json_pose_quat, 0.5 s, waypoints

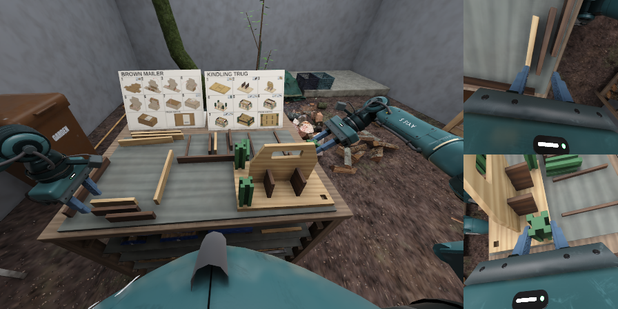R 523 -358 119, 3 72 -70, 100 -3 0, 38. L 380 371 96, 0 -1 -100, -100 2 0, 46. Base. Head -6 43. Camera 109 -7 491, 73 -7 -68, -10 -100 0
{"right": {"position": [0.523, -0.358, 0.119], "rotation": [0.269, -0.661, -0.642, -0.280], "gripper": 0.038}, "left": {"position": [0.380, 0.371, 0.096], "rotation": [0.004, 0.700, -0.714, 0.003], "gripper": 0.046}, "base": [0.000, 0.000, 0.000], "head": [-0.097, 0.750]}

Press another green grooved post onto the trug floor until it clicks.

{"right": {"position": [0.524, -0.359, 0.121], "rotation": [0.268, -0.664, -0.643, -0.273], "gripper": 0.000}, "left": {"position": [0.382, 0.370, 0.096], "rotation": [0.004, 0.700, -0.714, 0.002]}}
